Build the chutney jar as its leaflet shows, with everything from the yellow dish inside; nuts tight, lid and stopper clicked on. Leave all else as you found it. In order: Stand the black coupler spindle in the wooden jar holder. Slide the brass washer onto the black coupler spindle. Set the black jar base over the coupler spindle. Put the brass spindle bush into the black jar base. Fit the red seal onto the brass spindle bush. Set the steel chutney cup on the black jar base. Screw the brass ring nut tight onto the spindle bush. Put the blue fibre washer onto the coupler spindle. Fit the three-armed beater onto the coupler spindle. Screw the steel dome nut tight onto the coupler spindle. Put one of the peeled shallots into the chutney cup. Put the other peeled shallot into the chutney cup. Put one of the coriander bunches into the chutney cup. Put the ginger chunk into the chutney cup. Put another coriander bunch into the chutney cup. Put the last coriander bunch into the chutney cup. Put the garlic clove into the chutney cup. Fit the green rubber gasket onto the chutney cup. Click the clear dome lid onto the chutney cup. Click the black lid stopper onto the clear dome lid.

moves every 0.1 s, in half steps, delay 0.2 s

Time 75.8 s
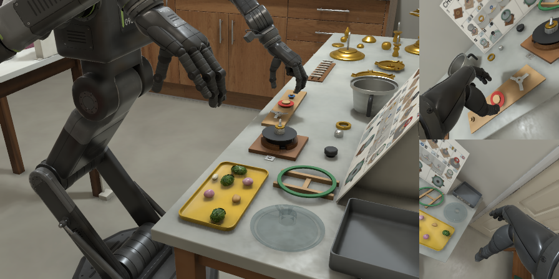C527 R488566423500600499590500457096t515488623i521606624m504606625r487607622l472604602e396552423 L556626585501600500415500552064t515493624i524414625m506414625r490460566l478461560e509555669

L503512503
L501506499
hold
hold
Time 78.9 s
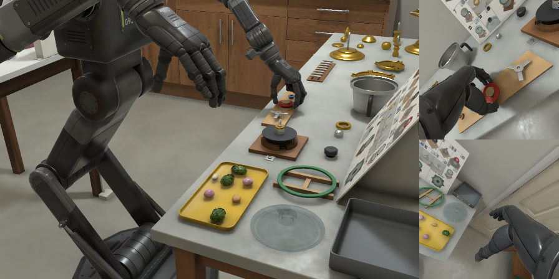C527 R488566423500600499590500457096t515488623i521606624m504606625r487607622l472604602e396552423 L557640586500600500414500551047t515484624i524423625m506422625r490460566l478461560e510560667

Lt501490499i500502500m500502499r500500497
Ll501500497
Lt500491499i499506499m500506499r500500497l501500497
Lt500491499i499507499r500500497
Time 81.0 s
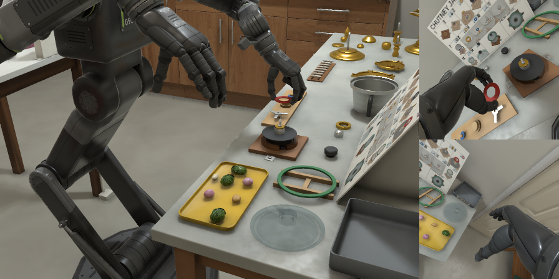C527 R488566423500600499590500457096t515488623i521606624m504606625r487607622l472604602e397552423 L548621546500600500414500551045t515483624i524423625m506422625r490457556l478459551e528577636

L477494409
L482502425
L489514452
L494526477
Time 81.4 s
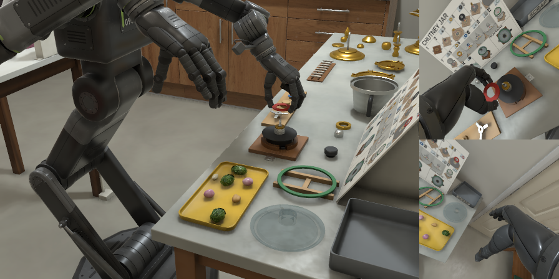C527 R488566423500600499590500457096t515488623i521606624m504606625r487607622l472604602e397552423 L543619527500600500414500552045t515483624i524423625m506422625r490457556l478459551e532582616

L497530497
L499524501
L500512503
hold
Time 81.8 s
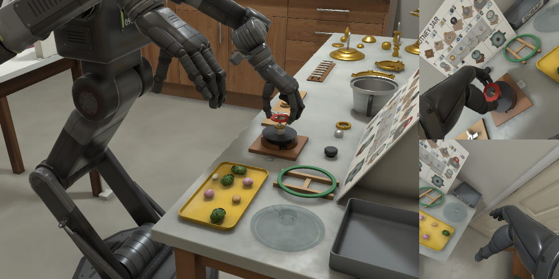C527 R488566423500600499590500457096t515488623i521606624m504606625r487607622l472604602e397552423 L542624522500600500414500552045t515483624i524423625m506422625r490457556l478459551e531585613

hold
hold
hold
hold
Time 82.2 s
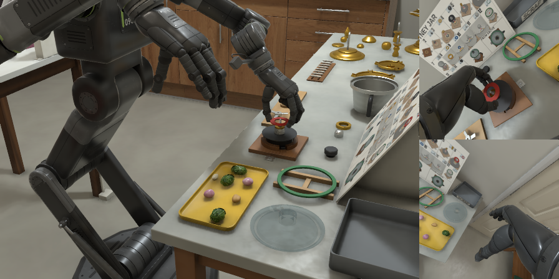C527 R488566423500600500590500457096t515488623i521606624m504606625r487607622l472604602e397552423 L542625522500600500414500552045t515483624i524423625m506422625r490457556l478459551e530585613

hold
L500498506
hold
hold
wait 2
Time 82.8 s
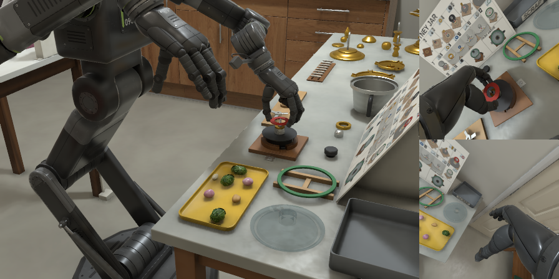C527 R488566423500600500590500457096t515488623i521606624m504606625r487607622l472604602e397552423 L542625522500600500414500552045t515483624i524423625m506422625r490457556l478459551e530585614

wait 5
L499502501
L499508501e501498499
L499514501
L500516503
L500514503
hold
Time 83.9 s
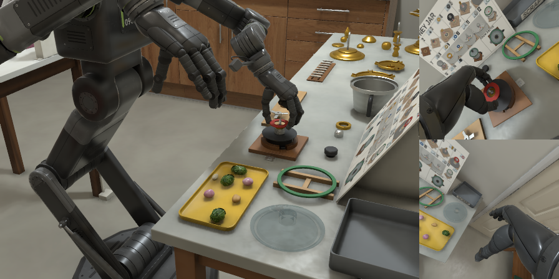C527 R488566423500600500590500457096t515488623i521606624m504606625r487607622l472604602e397552423 L542628522500600500414500552045t515483624i524423625m506422625r490457556l478459551e530586614

L501502501
hold
L500500503
L499500504
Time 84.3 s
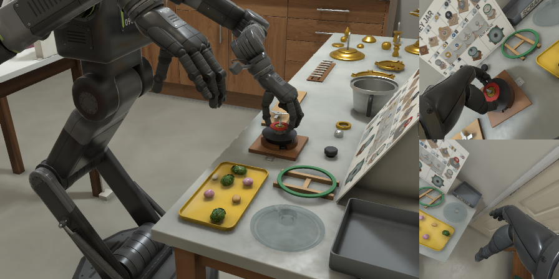C527 R488566423500600499590500457096t515488623i521606624m504606625r487607622l472604602e397552423 L542629522500600500414500552045t515483624i524423625m506422625r490457556l478459551e530586614

hold
L499500501
L500500500
hold
hold
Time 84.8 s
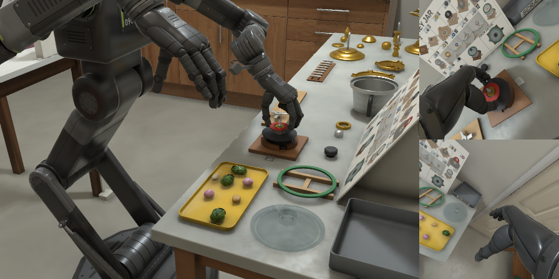C527 R488566423500600499590500457096t515488623i521606624m504606625r487607622l472604602e397552423 L542629522500600500414500552045t515483624i524423625m506422625r490457556l478459551e530586614

L500502503
L500506503
L500510503i498505500m501505499
hold
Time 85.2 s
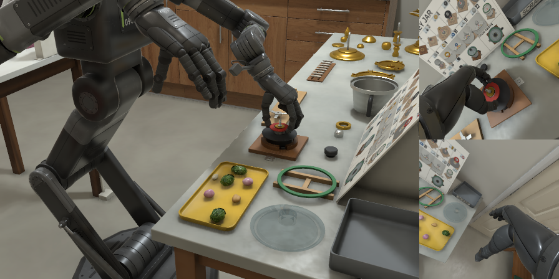C527 R488566423500600500590500457096t515488623i521606624m504606625r487607622l472604602e397552423 L542630522500600500414500552045t515483624i524423625m506422625r490457556l478459551e529587614

hold
hold
Lt500492499i500504500m500503500
Lt500497500i500501500m500501500
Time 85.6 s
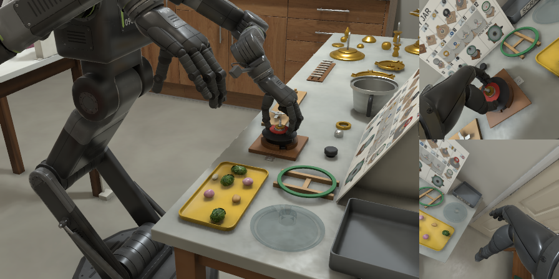C527 R488566423500600500590500457096t515488623i521606624m504606625r487607622l472604602e397552423 L542631522500600500414500552046t515483624i523422625m507422625r490457556l478459551e529587614

Lt500501500i500499500m500499500
Lt500502500i500499500
Lt500502500i500498500m500498500
Lt500502500i500497500m500498500
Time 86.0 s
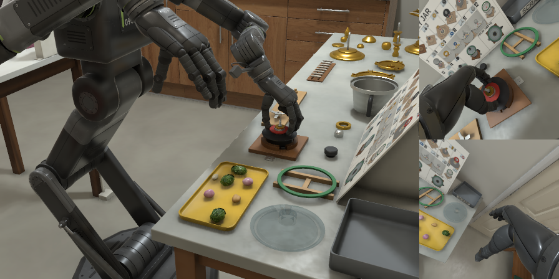C527 R488566423500600499590500457096t515488623i521606624m504606625r487607622l472604602e397552423 L542631522500600500414500552049t515485625i523421626m507421625r490457556l478459551e529587614

Lt500506500i500494500m500494500r500501501l500501501
Lt500508500i500493500m500493500r500501502l501502503
Lr500502506l501502505
Lr500501504
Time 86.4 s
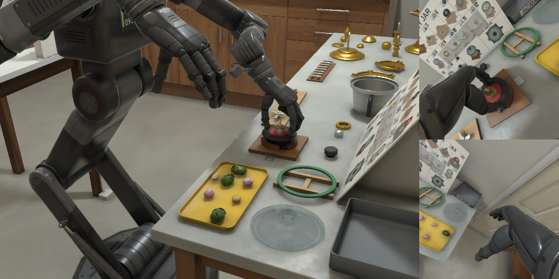C527 R488566423500600499590500457096t515488623i521606624m504606625r487607622l472604602e397552423 L542631522500600500414500552059t515490625i523416626m507416625r490458557l478460552e529587614

Lr500503504
Lr500502503l500500502
Lr500501503
L500496503r500500502l500500502
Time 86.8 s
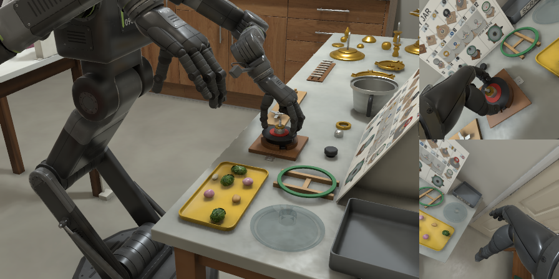C527 R488566423500600500590500457096t515488623i521606624m504606625r487607622l472604602e397552423 L542631522500600500414500552065t515493625i523413626m507413625r490461562l478461556e529587614

L500494503r500500502
L500488503r500500502l501500502
L499482501
L500478500r500499501
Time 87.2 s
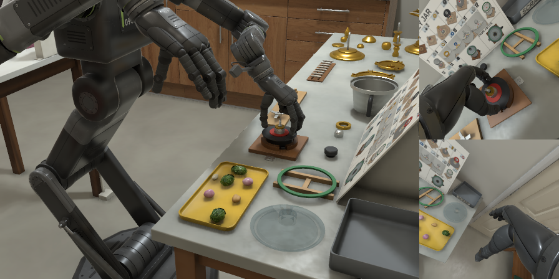C527 R488566423500600500590500457096t515488623i521606624m504606625r487607622l472604602e397552423 L542630522500600500414500552065t515493625i523413626m507413625r490461565l478461558e529587614

L501480501
L500488503
L500494503
hold
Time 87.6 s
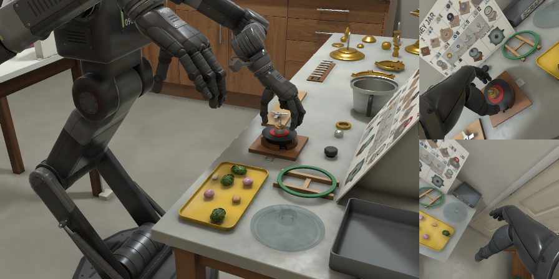C527 R488566423500600500590500457096t515488623i521606624m504606625r487607622l472604602e397552423 L542627522500600500414500552065t515493625i523413626m507413625r490460566l479461559e530586614

hold
Lt500501500i500499500
Lt500505500i500494500m499496500r500501505l500501501
Lt500511500i499490500m499490500r499498527l501503514
Lt500516499i498485499m498485500r496471551l499491538
Lt500514498i498487498m498485500r496444550l493458547
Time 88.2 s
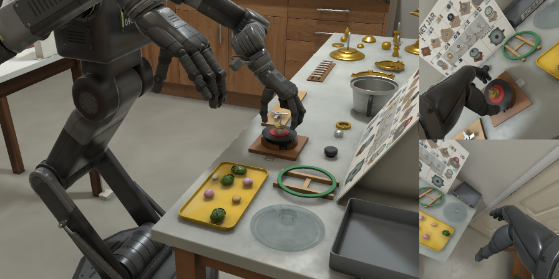C527 R488566423500600500590500457096t515488623i521606624m504606625r487607622l472604602e397552423 L542627522500600500414500552075t515498625i523408626m506409626r490462574l479463563e530586614

Lr499441528l491437530
Lr500458506l494448507
Lr501483498l499473494
Lm500499500r500491499l501489495
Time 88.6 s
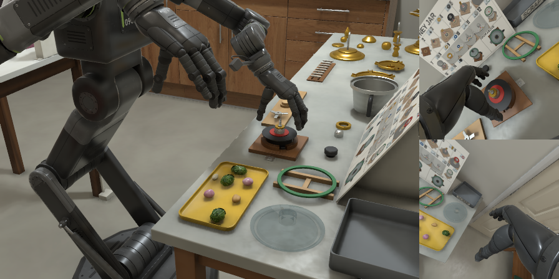C527 R488566423500600500590500457096t515488623i521606624m504606625r487607622l472604602e397552423 L542627522500600500414500552096t515512623i521395624m504395626r487402623l471407608e530586614

Lr500496499l500493497
Ll499494497
hold
hold
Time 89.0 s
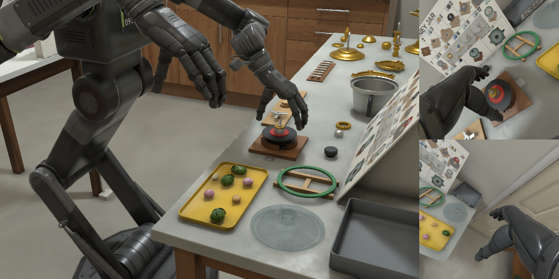C527 R488566423500600499590500457096t515488623i521606624m504606625r487607622l472604602e397552423 L542627522500600500414500552096t515512623i521395624m504394626r487393622l472397603e530586614

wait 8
L500490503t500490502i500510502m500504500r500505500l500503502
L503478506499498499500t500484502i500515502m500510500r500510500l501507504
L520466520497492494500t500484501i500515501m500511500r500512500l501509504
L540462537494488492500t500493500i500504500m500511500r500512500l501509504
L559464557493482487500t500497500i500503500m500505500r500505500l500507503e504474552
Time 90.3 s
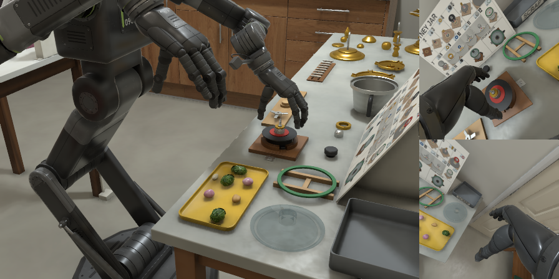C527 R488566423500600500590500457096t515488623i521606624m504606625r487607622l472604602e397552423 L543624523501600500414501551083t515501625i521406626m504400626r487400622l472401605e531584615

L569470566492480483500t500499500m500505500r500505500e499474564
L575476572493478482500t500497500i500499500m500499500r500503500e494476565
L575480572493480482500t500493500i500501500m500500499
L578482572493478482500t500499500m500502500
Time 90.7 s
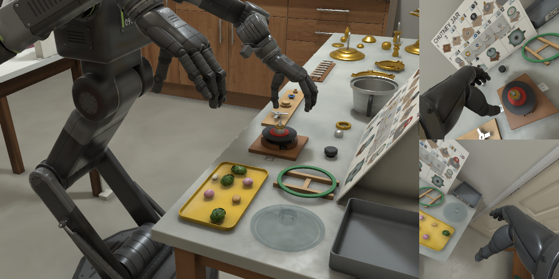C527 R488566423500600500590500457096t515488623i521606624m504606625r487607622l472604602e397552423 L553618532509599496409510541072t515496625i521410626m504408626r487408622l472408608e531581623

L578482572493478482500t500499500i500501500m500502500
L578484572494478480500t500503500i500501500m500503500
L578486572496478479500m500502500e487482541
L578486572497478480500e490482535
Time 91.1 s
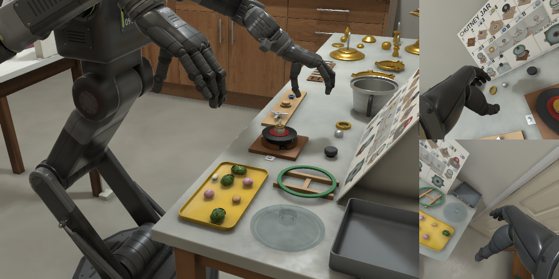C527 R488566423500600500590500457096t515488623i521606624m504606625r487607622l472604602e396552423 L571614548524597493406525525067t515493625i521411626m504410625r487411622l472409609e527576638

L576488571497478480500e490484530
L576492571497478480500
L576492571497478480500
L574498568499480482500
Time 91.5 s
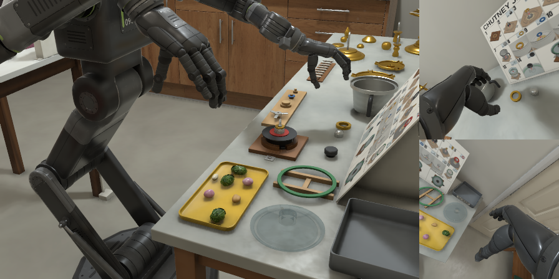C527 R488566423500600499590500457096t515488623i521606624m504606625r487607622l472604602e396551423 L588611562539592496408539509068t515494625i521411626m504411625r487411622l472409609e525573644

L569500564501480482500
L551508545501486487500
L533510530501490490500
L517512514
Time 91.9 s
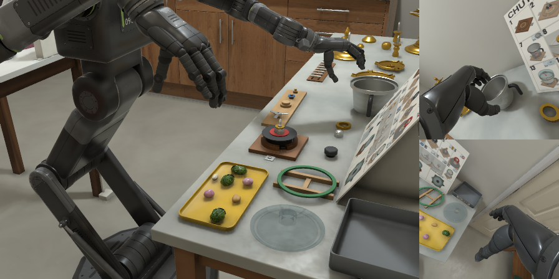C527 R488566423500600499590500457096t515488623i521606624m504606625r487607622l472604602e396552423 L603611576550587502413550497068t515494625i521411626m504411625r487411622l472409609e524574646

L506512506500498497500
L499508501
L499504501
hold
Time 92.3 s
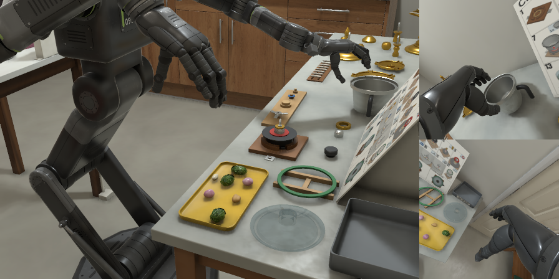C527 R488566423500600499590500457096t515488623i521606624m504606625r487607622l472604602e396552423 L606614578552585504415553494068t515494625i521412626m504411625r487411622l472409609e523575645

hold
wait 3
L499498499
hold
hold
